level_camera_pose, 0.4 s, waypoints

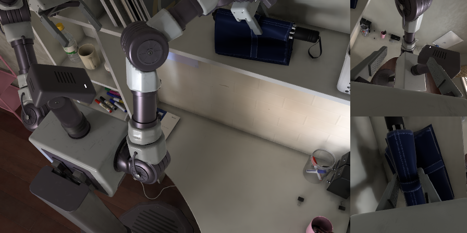R 173 711 755, 42 91 4, -43 24 -87, 43. L -318 590 658, 58 51 -63, -55 -31 -77, 104. Camera 2298, -10 84 54, 99 12 0
R543678439542591504457524413043 L421647414558551437445469423104

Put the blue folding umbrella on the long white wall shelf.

R543681439541591504456523413034 L420647414558551437445469423104
